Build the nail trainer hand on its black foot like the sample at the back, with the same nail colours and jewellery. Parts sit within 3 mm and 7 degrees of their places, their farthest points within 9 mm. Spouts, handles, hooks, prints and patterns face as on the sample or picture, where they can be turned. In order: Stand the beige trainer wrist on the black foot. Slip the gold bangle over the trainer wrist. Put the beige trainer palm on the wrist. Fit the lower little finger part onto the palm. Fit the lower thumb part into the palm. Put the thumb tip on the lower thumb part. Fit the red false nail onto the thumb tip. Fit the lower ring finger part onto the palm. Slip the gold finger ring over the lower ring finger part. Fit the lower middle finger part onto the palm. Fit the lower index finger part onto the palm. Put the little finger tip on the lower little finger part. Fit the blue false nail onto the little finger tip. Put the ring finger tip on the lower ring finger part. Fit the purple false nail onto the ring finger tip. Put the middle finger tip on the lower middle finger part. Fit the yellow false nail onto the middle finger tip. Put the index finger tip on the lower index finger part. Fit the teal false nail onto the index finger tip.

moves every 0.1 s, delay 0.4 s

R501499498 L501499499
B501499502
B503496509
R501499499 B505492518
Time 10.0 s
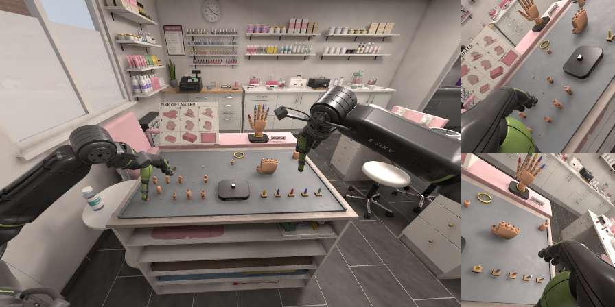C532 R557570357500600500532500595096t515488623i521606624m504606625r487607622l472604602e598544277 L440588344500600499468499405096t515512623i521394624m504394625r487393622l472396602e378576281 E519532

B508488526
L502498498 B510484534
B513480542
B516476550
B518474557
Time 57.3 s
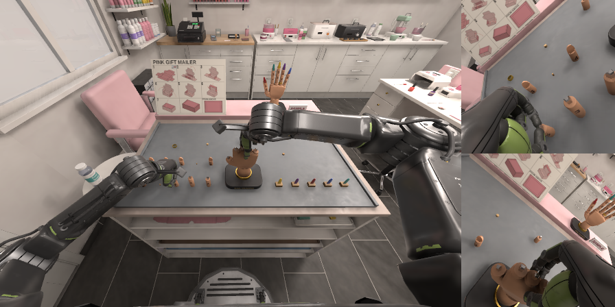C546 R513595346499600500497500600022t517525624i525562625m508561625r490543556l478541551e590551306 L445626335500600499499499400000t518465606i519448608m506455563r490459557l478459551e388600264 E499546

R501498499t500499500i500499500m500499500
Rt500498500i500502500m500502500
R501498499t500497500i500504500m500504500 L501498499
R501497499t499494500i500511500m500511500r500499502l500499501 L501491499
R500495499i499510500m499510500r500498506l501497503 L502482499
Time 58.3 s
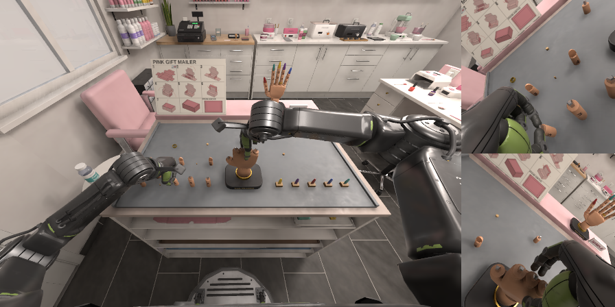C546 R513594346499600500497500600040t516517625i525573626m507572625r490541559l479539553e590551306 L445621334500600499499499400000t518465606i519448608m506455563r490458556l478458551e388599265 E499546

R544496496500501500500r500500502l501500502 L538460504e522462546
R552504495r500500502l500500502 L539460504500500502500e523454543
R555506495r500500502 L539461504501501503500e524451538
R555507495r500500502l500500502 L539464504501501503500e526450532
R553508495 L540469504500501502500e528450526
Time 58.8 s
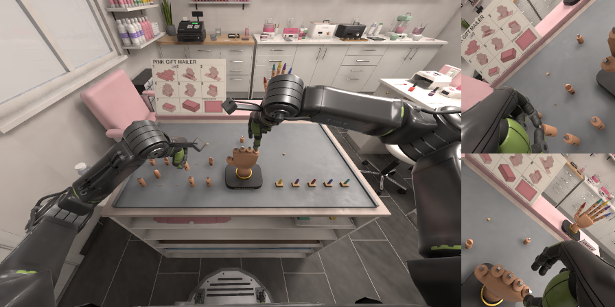C546 R522582345500600500497500600038t515520625i524573626m507573625r490541563l479539557e595545302 L461599336496600500497500400000t518465606i519448608m506455563r490458556l478458551e400592286 E499546

R553507495500501499500 L542476504501501502500e532452521
R553507495 L545483505501501502500e534453516
R553507495 L547490505501501502500t501482489i504518485r500499500e536455511
R553507496 L548495506501501502500e540459507
R552508495 L549502505501502503500e545467504
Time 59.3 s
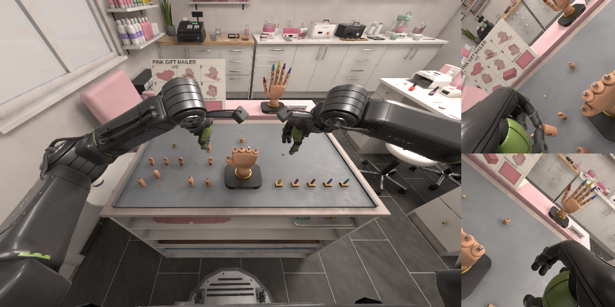C546 R551586343499600500498500600038t515520625i524573626m507573625r490541566l479539560e617549283 L482581339491600501496501400000t518465606i519448608m506455563r490458556l478458551e414565306 E499546

R551504496 L550503505501502503500e548468500
R544505496500501500500 L543505505501501502500e544480498
R535506496 L534505504501501501500e537490497
R521507498 L521506502501501500500e523493497
R508508499 L508507500e511498499
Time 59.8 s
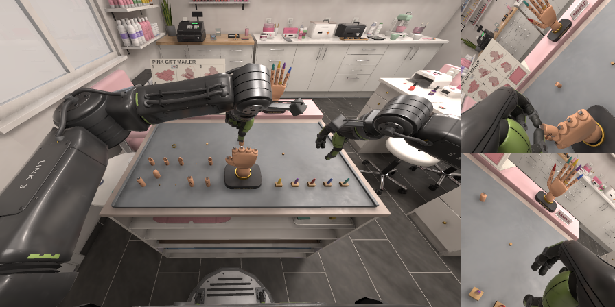C546 R581590341500600500498500600038t515520625i524573626m507573625r490541566l479539560e629552259 L509578343484599503494502400000t517465606i519448608m506455563r490457556l478458551e435542312 E499546

R501504499 Le505500500
L499501499
L499499499
R499499498
L499499499500500501500
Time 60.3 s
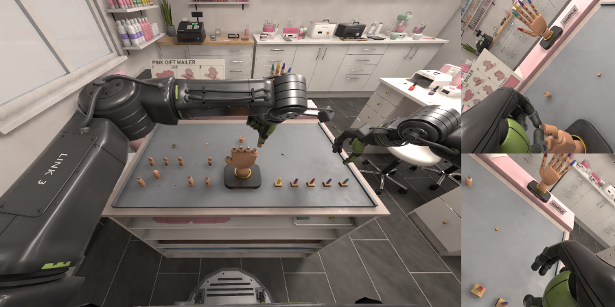C546 R594595340500600500499500600038t515520625i524573626m507573625r490541566l479539560e631553249 L522582345482598504493503400000t517465606i519448608m506455563r490457556l478458551e451535310 E499546

L498500499500501505500
L497501499499502509500
L497501500498503510500
L497500500498503509500
L498499499499502505500
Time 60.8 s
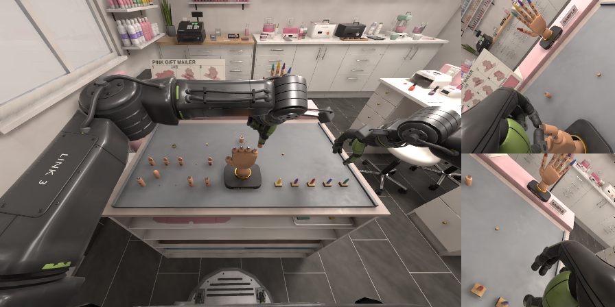C546 R594595340500600500499500600038t515520625i524573626m507573625r490541566l479539560e631553248 L522582345481598504493503400000t517465606i519448608m506455563r490457556l478458551e451535310 E499546

hold
L499499498500500500500
hold
L499500499
L498501499501498500500
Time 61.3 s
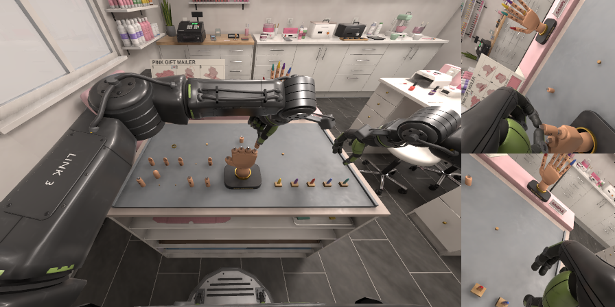C546 R594595340500600500499500600038t515520625i524573626m507573625r490541566l479539560e631553248 L521582345467595503488499401000t517465606i519448608m506455563r490457556l478458551e456534309 E499546

L498503499501497501500
L498505498
L498507498500499500500
L497507499
L497507499
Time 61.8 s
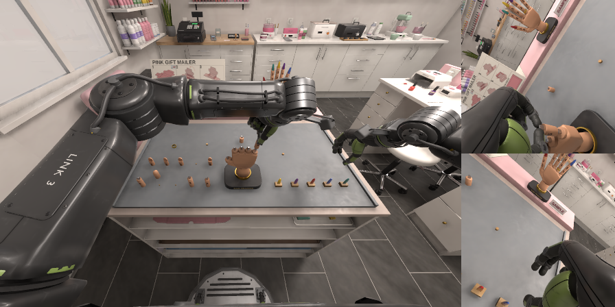C546 R594595340500600500499500600038t515520625i524573626m507573625r490541566l479539560e631553248 L521583345467594503490499400000t517465606i519448608m506455563r490457556l478458551e457534309 E499546

L497510499500499500500
L498511500
R499499500 L498511500
L497512499
Lt503481489i504517488
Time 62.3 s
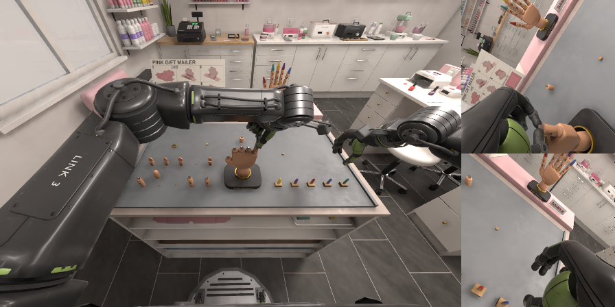C546 R594595340500600500499500600038t515520625i524573626m507573625r490541566l479539560e631553248 L520587345467594502492500400000t517465606i519448608m506455563r490457556l478458551e457536310 E499546

L497510499
L498505499
L499500499
L499499499
hold
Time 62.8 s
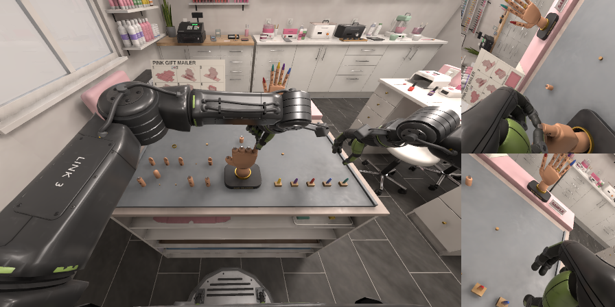C546 R594595340500600500499500600038t515520625i524573626m507573625r490541566l479539560e631553249 L520588346467594503492500400000t517465605i519448607m506455563r490457556l478458551e457537311 E499546

hold
Rt500494500i500506500m500506500 L498499498t502486492i503514491
Rt500487500i500513500m500513500 Lt501495497i501505497
L499498499t500501500i500499500
L499498499t500504500i500497500
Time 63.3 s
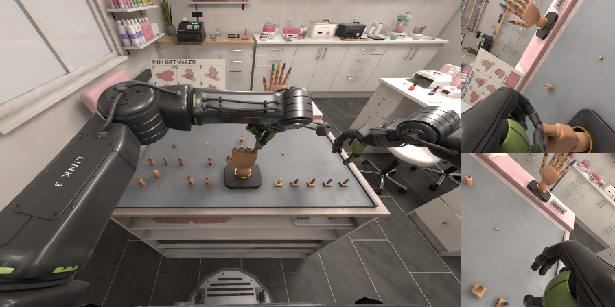C546 R594595340500600500499500600038t515520625i524573626m507573625r490541566l479539560e631553248 L520588345467594502492499400000t517465606i519448608m506455563r490457556l478458551e457537310 E499546

L499498499t499506500i499495500
L499496499t500507501i499490499m500501505r500501502l500502504
L500490499t500503501i499492500m500501506r500502506l500501503e503491497
R498499499 L500485499t501498500m500500506r500501504l501502506e503490497
R493500503 L491483498500499499500m500500506r500501503l501501502
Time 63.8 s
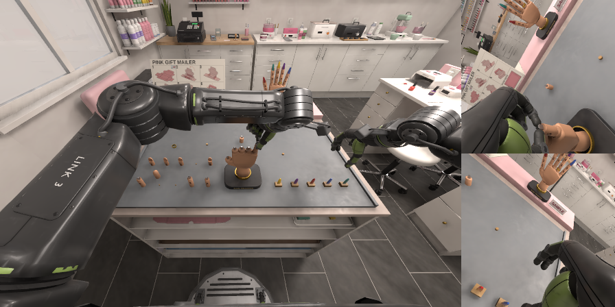C546 R594595340500600500499500600063t515508625i524586626m507586625r490541566l479539560e631553248 L520588345467594502492499400002t517467606i519446608m506455563r490457556l478458551e457537310 E499546

R485502509 L478484497500499497500m500501505r500500502l500500502
R475504517500499499500 L462491497500499496500i500501500m500501504l500500502
R466506524500498499500 L451498497500499495500t500499500r500500502
R460508528500497499500 L447502496500499495500r500500502e444502498
R459508529 L447503495499499495500r500500502l500500502e446504494
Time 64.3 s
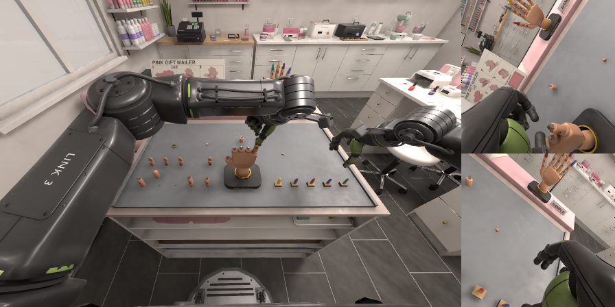C546 R592596341499600500499500600063t515508625i524586626m507586625r490541566l479539560e630553250 L518581345468595502493499400007t518469606i518437608m507456571r490459561l479461556e456533309 E499546

R459508529501498500500 L448502494499498495500r500500502e445506490
R459508529501497500500 L448501494500498495500e445507485
R459508529501497500500 L449501495500499495500r500501501l501500501e445508480
R458508529501498500500 L447502495499499495500r500501501e448510476
R459507529501498500500 L448502495499499495500e450512472
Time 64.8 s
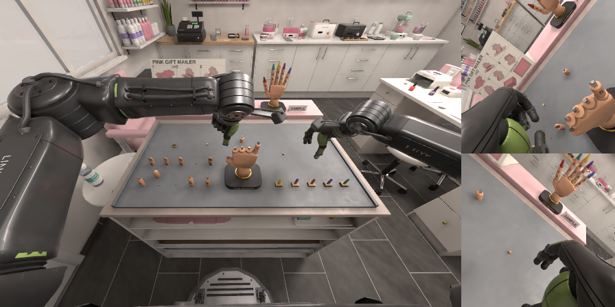C546 R573600356501600500496500600063t515508625i524586626m507586625r490541566l479539560e625555269 L492581343477597501495500400005t518468606i518438608m507457574r490459564l478461558e428534309 E499546

R459508529501497500500 L448503495499499495500e452512467
R459509529 L447503495500498495500e454512462
R459508529501498500500 L448502495500498495500e459513460
R459508529501497500500 L450501495500499495500e464512458
R460508529 L452502495500499495500e469510457
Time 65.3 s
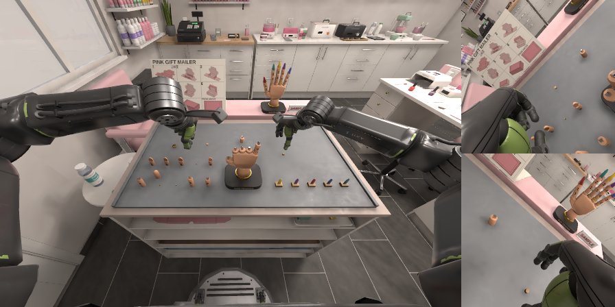C546 R551605373500600500490500600063t515508625i524586626m507586625r490541566l479539560e609558291 L464583341487599500497499400005t518468606i518438608m507457574r490460566l479461560e398539296 E499546

R461508528500498500500 L459502496499499496500
R462507528501497500500 L468502497499499497500
R468507525 L481505498500499498500
R475506519501499500500 L492507498
R486507511 L500504498
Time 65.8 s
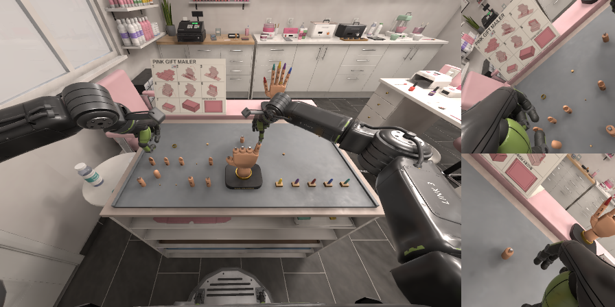C546 R528610390501600500486500599063t515508625i524586626m507586625r490541566l479539560e586560307 L437585339497600499500499400005t518468606i518438608m507457574r490460566l479461560e376545273 E499546

R495508504 L502500499
R501505500
hold
hold
hold
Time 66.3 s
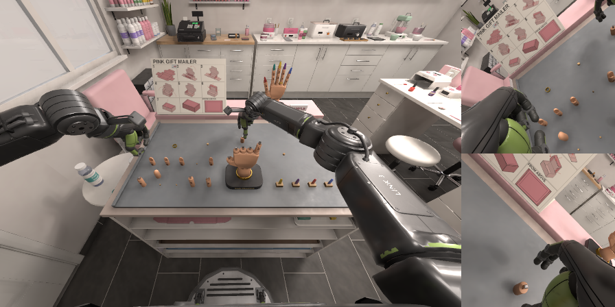C546 R515615400501600500483500599063t515508625i524586626m507586625r490541566l479539560e564562313 L430588338500600499501499400005t518468606i518438608m507457574r490460566l479461560e372548264 E499546

R500505498500499500500t500507500i500495500m500494500
R501511498500498501500t500513500i500489500m500488500
R501517498500498501500t500513500i500488500m500488500
R502518498t500511500i500488500m500488500
R501516498t500510500i500487500m500488500
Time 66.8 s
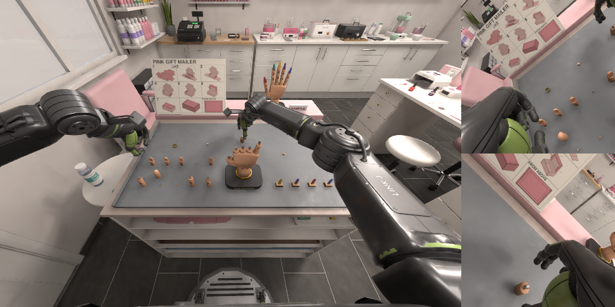C546 R514616400501600501483499599063t515508625i524586626m507586625r490541566l479539560e563563313 L430588338500600499501499400005t518468606i518438608m507457574r490460566l479461560e372548265 E499546

R501510499t500510500i500487500m500488500
R501504498t500511500m500489500
R501500498t500504500i499494500m500495500
Rm500499500
Rt501512496i499493498m499494497r500500499l500500499
